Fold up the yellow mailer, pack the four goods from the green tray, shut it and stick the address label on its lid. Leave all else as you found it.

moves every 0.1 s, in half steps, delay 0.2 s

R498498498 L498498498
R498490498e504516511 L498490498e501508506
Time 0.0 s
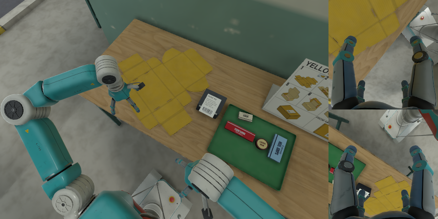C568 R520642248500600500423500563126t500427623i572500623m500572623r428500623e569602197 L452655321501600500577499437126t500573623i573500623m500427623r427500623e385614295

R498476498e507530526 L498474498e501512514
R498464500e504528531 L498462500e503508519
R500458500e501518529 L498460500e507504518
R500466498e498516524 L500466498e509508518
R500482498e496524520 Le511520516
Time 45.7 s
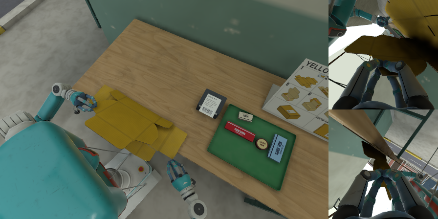C568 R501699261454523585412483457004t500491624i506500624m500509624r495500624e518661148 L403679324588499452504600505000t500506622i507500623m500493621r491500622e311707301

R518498501500504500500 L525502517497504506500 B489501520
R520498502500506500500 L531502522497504504500 B487502522
R520496502500506498500 L534504523497506504500 B486502524
R521498498500506498500 L536504523497506504500 B486502528
R524498500500506500500 L538504525497506504500 B485503530
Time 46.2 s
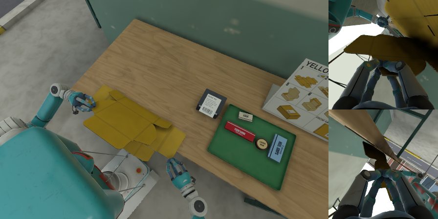C568 R500699263452523585412483455004t500491624i506500624m500509624r495500624e519661150 L402679324588499453503600504000t500506622i507500623m500493621r491500623e309708301

R524498500500508502500 L540504528497506504500 B484503532
R523498498500508500500t500504498 L540504528499506504500 B484503535
R522498500500506500500 L540504526499506504500 B485504536
R524498500500506500500t500504497 L542504526497506504500 B485504536
R525498496500508500500 L542504524497506504500 B485504536
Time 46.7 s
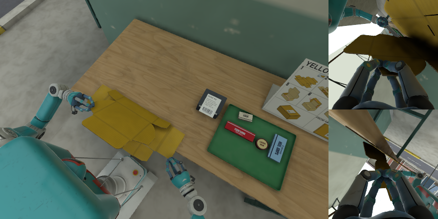C568 R499699264452524584413483454004t500491624i506500624m500509624r495500624e519661151 L400679324589499454503600504000t500506622i507500623m500493621r491500623e309709301

R522498492500508500500 L541504522497506504500i469500474m499526479r530500474 B486505534
R520498489500508500500 L539504519497508504500 B487505532
R520498489500508500500 L539504519499508504500m499526479 B489506530
R518498489500506500500 L536504515499506504500m499526479 B490506528
R516500489500506500500 L532504514497506504500m499526479 B491507523
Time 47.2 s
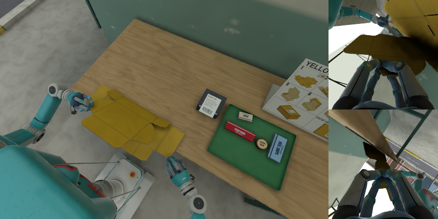C568 R499699265451524584413483454004t500491623i506500624m500509624r495500624e520660153 L399679325589499454503600504000t500506622i507500623m500493621r491500622e309708299

R513498486502506500500 L529504509497506504500m499526479 B493507521
R509498485500506500500 L524504504m499526479 B496508517
R506498487500506500500 L520504502497504504500m499526479 B498508512
R505496485500504500500 L518504499497506504500m499526479r531500473
R506498481500504500500 L517504497m499526479
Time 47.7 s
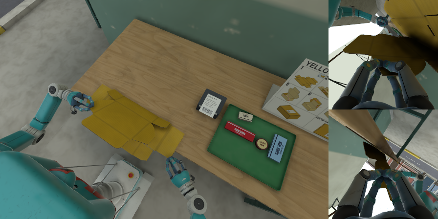C568 R499699264451524584413483454004t500491623i506500624m500509624r495500624e520659153 L400679325589499454503600504000t500506622i507500623m500493621r491500622e310707297

R505498485 L515504497499504504500m498526479
R502498490500502500500 L513504498m498526479
R501498494500502500500 Lm498526479
R501498496 L504506499t499480485m498526479
R500496498 Lt499480485m498526479
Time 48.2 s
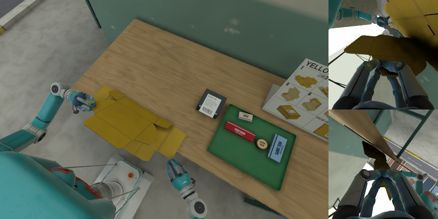C568 R500699261453524585412483456004t500491623i506500624m500509624r495500624e519658150 L403679324588499452503600504000t500506622i507500623m500493621r491500622e313706299

L504504501497502504500t499480485m498526479
Lt499480485m498526479
Lt499480485m498526479
L499506496502500498500t499480485m498526479 B500500500
L498518487507500497500t499480485m498526479
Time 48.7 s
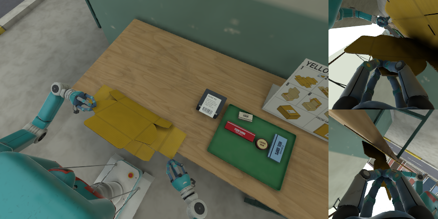C568 R500699261454524585412483457004t500491623i506500624m500509624r495500624e519658149 L403678324588499452503600504000t500506622i507500623m500493621r491500622e313706299

L497530481511502498500t499480485m498526479
L498536479511502496500t499480485m498526479
L497540481513502496500t499480485m498526479
L495540483515502495500t499480485m498526480
L497534485511502498500t499480485m498525480
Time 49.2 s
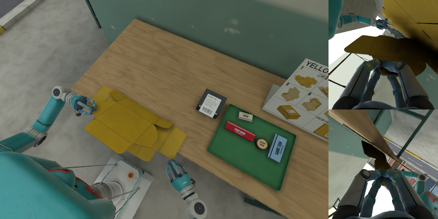C568 R500699261454524585412483457004t500491623i506500624m500509624r495500624e519657149 L402684321588498452510599514000t500506622i508500623m500493621r490500623e313708295

L498522489t499479485m498525480
L499512496t499480485m498525480r532500472
Lt499480485m498525480
Lt499480485m498525480
Lt499480485m498525480
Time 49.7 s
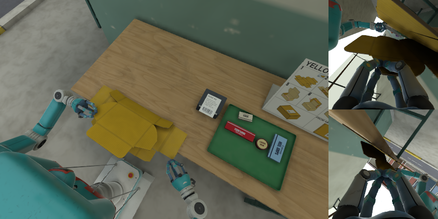C568 R500699261454524585412483457004t500491623i506500624m500509624r495500624e519658149 L401688319588498452514596523000t500506622i508500624m500493621r490500623e312710291

Lt499480485m498525480
Lt499480485m498525480
R500500500 L500510498t499480485m498525480
Re498500502 Lt499480485m498525480e499486496
Re495496503 Lt499480486m498525481e499476492
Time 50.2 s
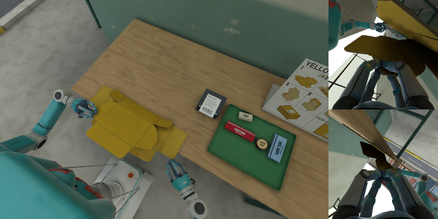C568 R500699261454524585412483457004t500491623i506500624m500509624r495500624e519658149 L401688319587498452514596523000t500506622i508500624m500493621r490500623e312710291

Re495494503 Lt499480486m498525481e500470490
Re493496503 Lt499480485m497525480e499472492
R500498500e495494503 Lt499480485m497525480e499472492
Re495494503 Lt499480485m497525480e499476494
R500496500 L500508498t499480485m497525480
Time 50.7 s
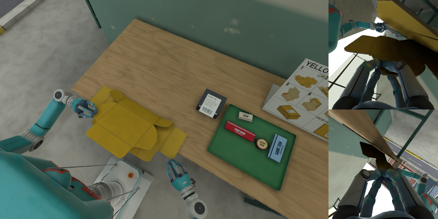C568 R500699261453523585412483456004t500491623i506500624m500509624r495500624e518657150 L401688319587498451514596523000t500506622i508500624m500493621r490500623e313705289

Lt499480485m497525480
R500498500 Lt499480485m497525480r532500471
Lt499480485m497525480
Lt499480485m497525480
Lt499480485m497525480
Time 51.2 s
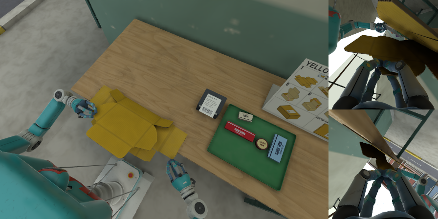C568 R500699261453523585412483457004t500491623i506500624m500509624r495500624e517656151 L401688319587498451514596523000t500506622i508500624m500493621r490500623e313702288

R495500495499500504500 L502504502495500507500t499480485m497525480
R474510475497502516500 L508486512483502515500t499480485m497525480
R451518454493504529500 L516466523471502523500t499480485m497525480
R443522447492506535500 L521456530465500526500t499480486m497525481
R442524451493506535500 L522456535465500524500t499480486m497525481
